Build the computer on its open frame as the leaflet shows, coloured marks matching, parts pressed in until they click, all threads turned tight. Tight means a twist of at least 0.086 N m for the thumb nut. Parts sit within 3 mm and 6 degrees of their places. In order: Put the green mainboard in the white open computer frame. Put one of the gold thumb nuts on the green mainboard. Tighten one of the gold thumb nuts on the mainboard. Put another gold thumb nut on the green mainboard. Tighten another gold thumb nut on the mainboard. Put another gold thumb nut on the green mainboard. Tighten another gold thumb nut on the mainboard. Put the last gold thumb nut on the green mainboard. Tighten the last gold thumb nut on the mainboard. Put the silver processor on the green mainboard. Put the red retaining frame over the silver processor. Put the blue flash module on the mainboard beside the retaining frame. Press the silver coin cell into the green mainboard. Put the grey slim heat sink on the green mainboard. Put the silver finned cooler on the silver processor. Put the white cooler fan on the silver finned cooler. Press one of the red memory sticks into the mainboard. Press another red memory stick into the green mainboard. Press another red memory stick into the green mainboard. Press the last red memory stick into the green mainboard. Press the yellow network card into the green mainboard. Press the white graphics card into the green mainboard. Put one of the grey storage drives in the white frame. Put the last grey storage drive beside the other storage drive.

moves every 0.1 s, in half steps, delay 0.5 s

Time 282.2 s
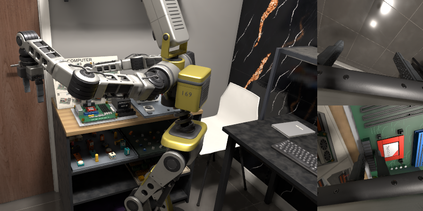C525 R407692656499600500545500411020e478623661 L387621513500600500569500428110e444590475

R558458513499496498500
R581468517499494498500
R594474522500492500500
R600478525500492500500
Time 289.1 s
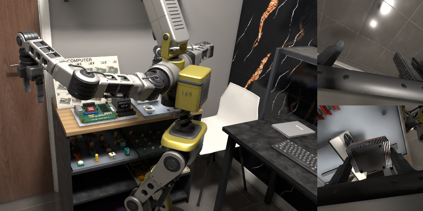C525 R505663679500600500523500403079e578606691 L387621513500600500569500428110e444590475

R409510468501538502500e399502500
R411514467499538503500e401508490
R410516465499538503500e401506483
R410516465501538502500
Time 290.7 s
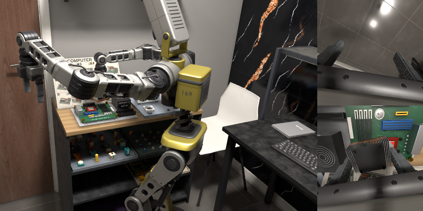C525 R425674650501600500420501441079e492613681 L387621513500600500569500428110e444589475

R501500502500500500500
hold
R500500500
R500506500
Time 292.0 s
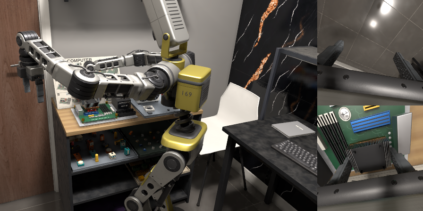C525 R413685646501600500411501455079e481619666 L387621513500600500569500428110e444590475

hold
R500508500
R500512500
R500516500
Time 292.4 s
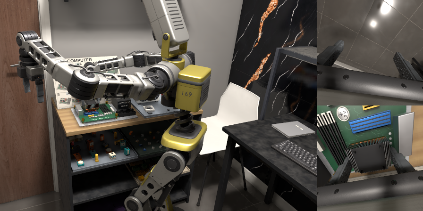C525 R413687646501600500411500455079e481620666 L387621513500600500569500428110e444590475

R502522499
R502524499
R502526499
hold
hold
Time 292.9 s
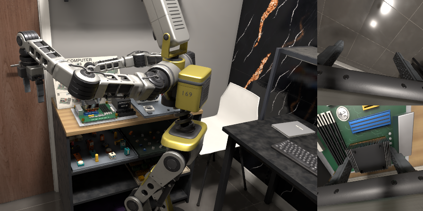C525 R413687646500600500411500455079e481620666 L388621513500600500569500428110e444590475

R500518500
R500510500
R500504500
R500500500
R500496500
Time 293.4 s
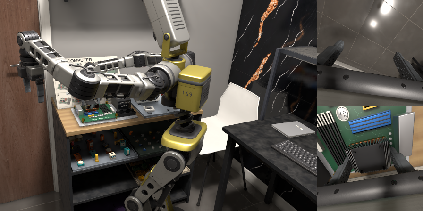C525 R413688646500600500411500455079e481620666 L388621513500600500569500428110e444590475

R500494500
hold
hold
R500494500499500498510
R500494500499500498507
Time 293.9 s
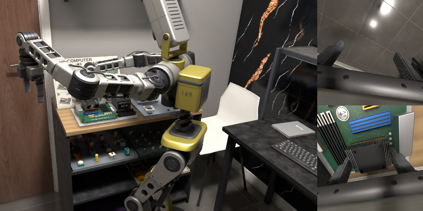C525 R413688646500600500411500455079e481620666 L387621513500600500569500428110e444590475

hold
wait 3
R504490500
R509468500e505480513
R521452505500502500500e518470531
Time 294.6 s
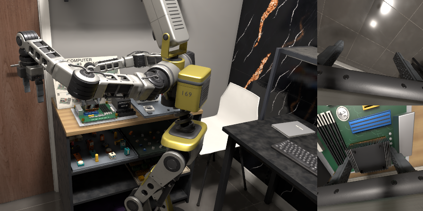C525 R413688646500600500411500455079e481620666 L387621513500600500569500428110e444590475

R539454510e533474546
R559468515500504500500e548482559
R582482519e560490566
R595494523499504498500e576494569
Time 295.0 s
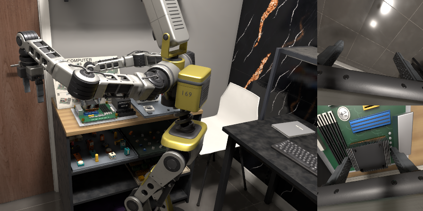C525 R413686646501600500411501455086e481619667 L387621513500600500569500428110e444590475

R600500525499506498500
R602502524499506498495
R603502522499504498500
R602504524499504498495
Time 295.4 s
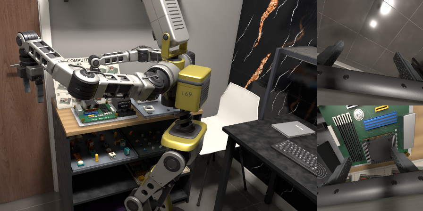C525 R421676648500600500410500457086e487614676 L387621513500600500569500428110e444590475

R602504524502506499500
R602504524502506499494
R602504524499504498500
R602512524499504498500
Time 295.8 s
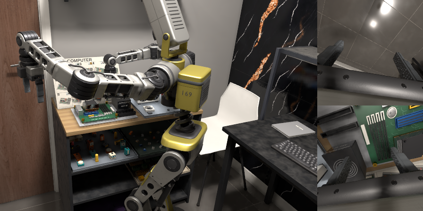C525 R443675653500600500408500460081e505613690 L387621513500600500569500428110e444590475

R599524522499504498500
R590538522499504498500
R580552520499504498500
R565552514502504499500
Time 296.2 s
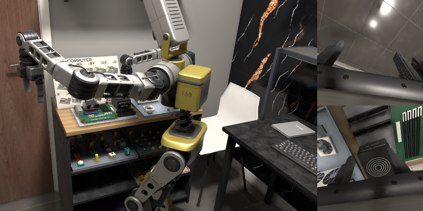C525 R462676658500600500407500463070e525613698 L387621513500600500569500428110e444590475

R548540511
R529526508
hold
R503502501
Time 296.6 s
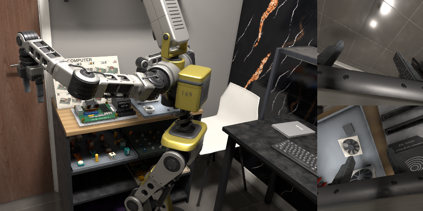C525 R486681664500600500406500467070e547612700 L387621513500600500569500428110e444590475

hold
hold
R502518499
R504538498497502499500
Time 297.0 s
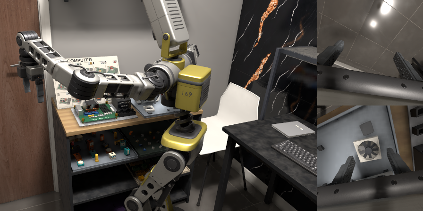C525 R497690667500600500405500468070e558612699 L387621513500600500569500428110e444590475

R502540499
R501532502
R500518500
hold
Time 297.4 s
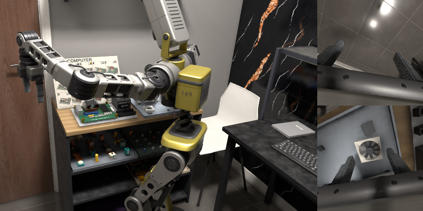C525 R498690667500600500405500468070e558612699 L387621513500600500569500428110e444590475

hold
hold
R500500500501500502460
R500500500501500502460
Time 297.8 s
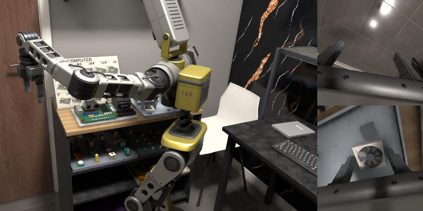C525 R498698667501600499405501469070e556614699 L387621513500600500569500428110e444590475

R500500500500500500460
R500500500499500498490
R500494500500500500490
R500484500500500500490
R500478500
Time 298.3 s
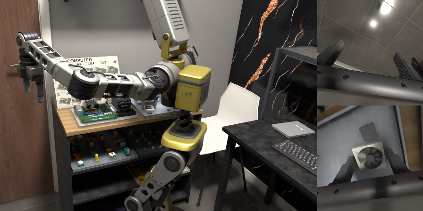C525 R498698667500600499405500469057e556615699 L387621513500600500569500428110e444590475

R500478500
R501484502
hold
hold
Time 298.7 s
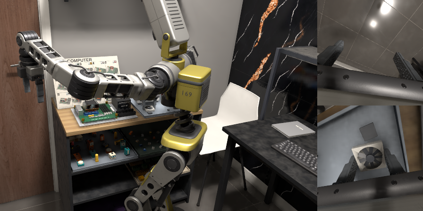C525 R498698666500600499405500469057e556614699 L387621513500600500569500428110e444590475

hold
R482480496e484496504
R461458490500498500500e465494507
R444440486502496499500e449492510
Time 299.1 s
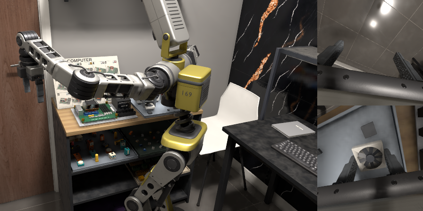C525 R498694667500600499405500469057e557613699 L387621513500600500569500428110e444590475

R431432484
R418440481500496500500
R409458479500494500500
R401478477
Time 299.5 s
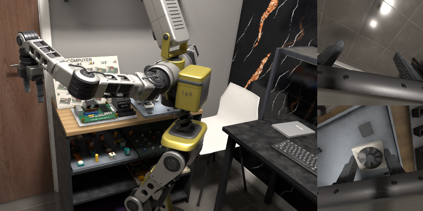C525 R495690666500600499405500469057e556613699 L387621513500600500569500428110e444590475

R396490477501496502500
R395496475501494502500
R395498475499494503500
R395500475499494503500e408500461
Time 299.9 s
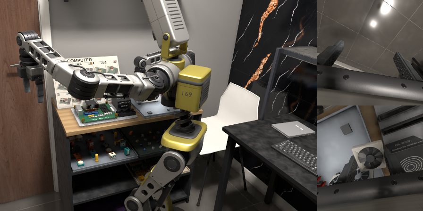C525 R479677662501600500406501466057e542611701 L387621513500600500569500428110e444590475

R393500476501494502500e412496455
R393500476501494502500
R394500478501496502500
R397502478501496502500
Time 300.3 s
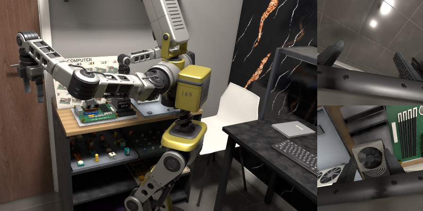C525 R457675656501600500407501462057e519613697 L387621513500600500569500428110e444590475

R404506479501494502500
R425514484
R448518491502498504500
R474512498
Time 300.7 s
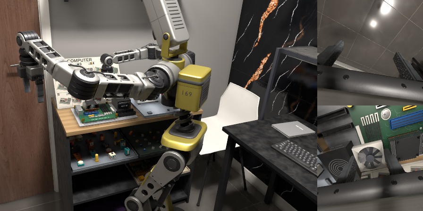C525 R433675651501600500409501459057e499613686 L387621513500600500569500428110e444589475

hold
hold
hold
R501510502499500498500
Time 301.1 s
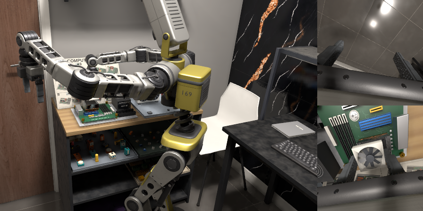C525 R415676646501600500410501456057e483614671 L387621513500600500569500428110e444589475

R501518502
R500516500
R498512501
R500510500
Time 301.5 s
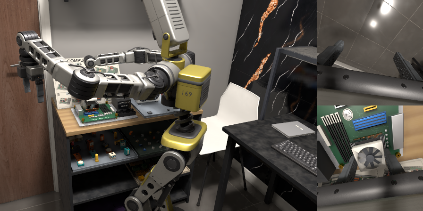C525 R413677646500600501410500456057e481615668 L387621513500600500569500428110e444589475

R501510502
R500510500
R498510501
R498506501
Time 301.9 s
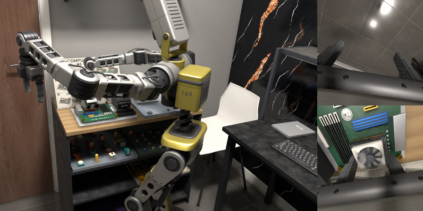C525 R413680646500600500410500456057e481617667 L387621513500600500569500428110e444589475

hold
hold
R500510500
R500514500
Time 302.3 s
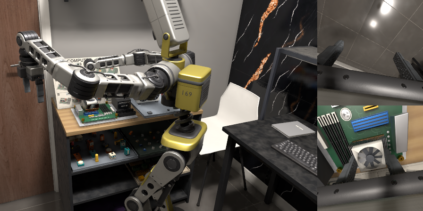C525 R413682646501600500410500456057e481618667 L387621513500600500569500428110e444589475

R500518500
R500524500
R500526500
R498528501
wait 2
R498520501
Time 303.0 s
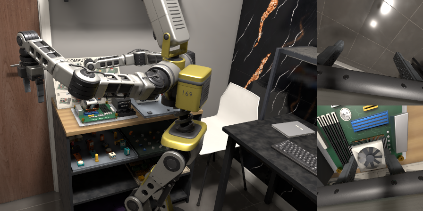C525 R413682646500600500410500456057e481618667 L388621513500600500569500428110e444589475

R498514501
R498508501e501494502
R498502501
R498498501
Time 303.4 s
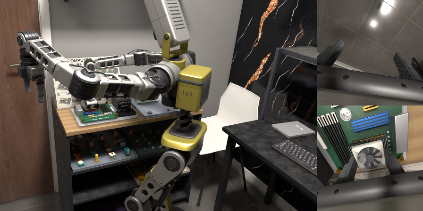C525 R413683646500600500410500456057e481618666 L388621513500600500569500428110e444589475

R498496501
hold
hold
R498496501500500500510
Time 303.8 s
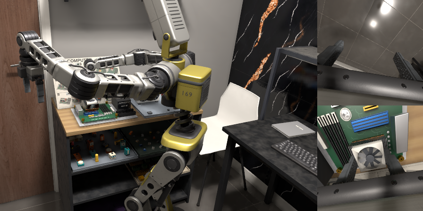C525 R413683646500600500410500456057e481618667 L387621513500600500569500428110e444590475

R498496501500500500507
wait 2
R505488502499498498500
R512466505499496498500
R524456512500492500500
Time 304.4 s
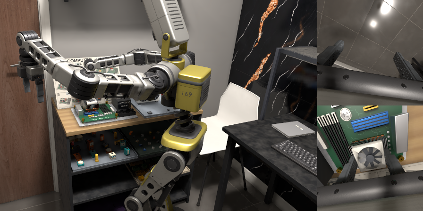C525 R413683646500600500410500456067e481617667 L387621513500600500569500428110e444590475

R541462519500486500500
R560474530500478500500
R579482541500472500500
R590488544500470500500
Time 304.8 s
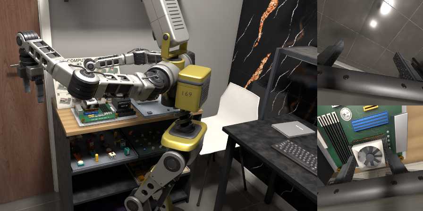C525 R413681646501600499411500455064e481617668 L387621513500600500569500428110e444590475

R594492544499468498500e584486563
R595492546499468498500
R593492547499468498500
R593492547499468498497
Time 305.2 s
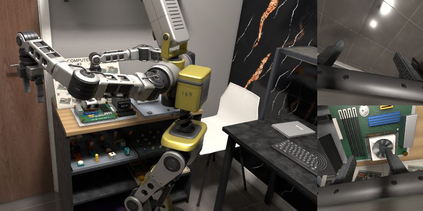C525 R422673651500600500416500446064e488613677 L387621513500600500569500428110e444590475

R592492545499468498500
R592492545500468500492
R595494546502468499500
R595496546501468497491
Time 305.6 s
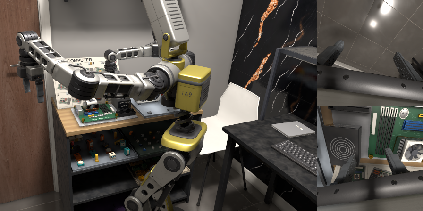C525 R442671661500600500431500428064e507610692 L387621513500600500569500428110e444590475

R592498545499468498500
R592500545499468498491
R592500545500468500500
R592500545500468500491
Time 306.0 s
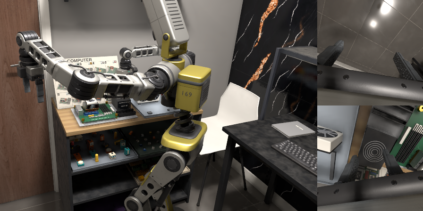C525 R462669671500600500451500413053e529609700 L387621513500600500569500428110e444590475

R593500547501468497500
R593500547501468497493
R592502545500468500500
R592508545500468500500e584494448
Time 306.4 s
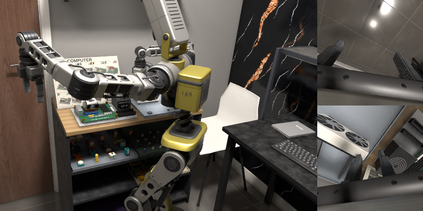C525 R481668680500600500471500404035e553608700 L387621513500600500569500428110e444590475

R592516545500468500500e572498448
R588526545500470500500e558496450
R584540542502470499500e547490456
R580548538501472497500e539492462
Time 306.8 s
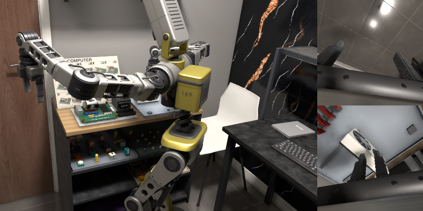C525 R504668692500600500498500400019e576606693 L387621513500600500569500428110e444590475

R575548536500474500500e527494470
R564544533500478500500e519496479
R548536525502482499500
R530522514502488499500
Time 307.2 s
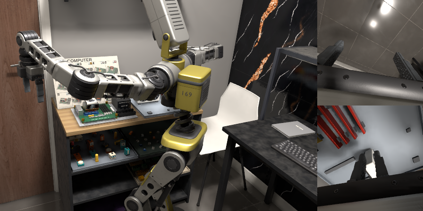C525 R522670700499600500519500402019e592604681 L387621513500600500569500428110e444590475

R513508504
hold
R500500500
hold
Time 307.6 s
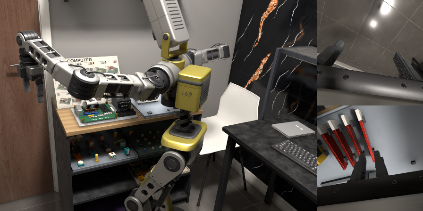C525 R540682710500600500540500408019e599603675 L387621513500600500569500428110e444590475

R498510501
R496528500
R496538500497500499500
R498538501
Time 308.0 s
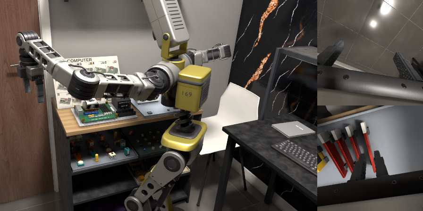C525 R544685711500600501545501411019e600603674 L387621513500600500569500428110e444590475

R500528500500500500500
R500512500
hold
hold
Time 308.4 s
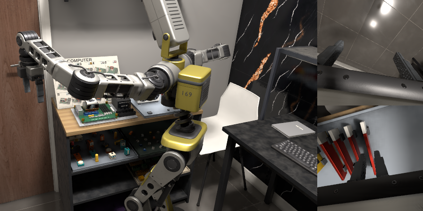C525 R544689711500600500545500411019e599603675 L387621513500600500569500428110e444590475

R500500500500500500481
hold
hold
hold
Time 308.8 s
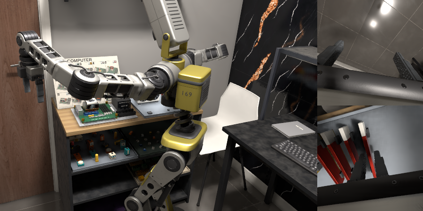C525 R544694712500600500545500411019e596603678 L387621513500600500569500428110e444590475

R500492500
R500478500
R500470500
R500472500e512504487
R500480500e509502491
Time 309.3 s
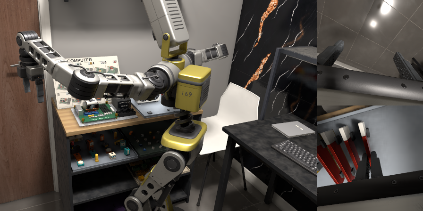C525 R544694712500600500545500411006e596603678 L387621513500600500569500428110e444590475

Re504502495
hold
hold
hold
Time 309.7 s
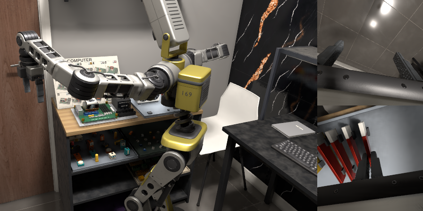C525 R544690712500600500545500411006e598602676 L387621513500600500569500428110e444590475

R491472496500504500500
R482444491500506500500
R470424481500512500500
R459416476500516500500
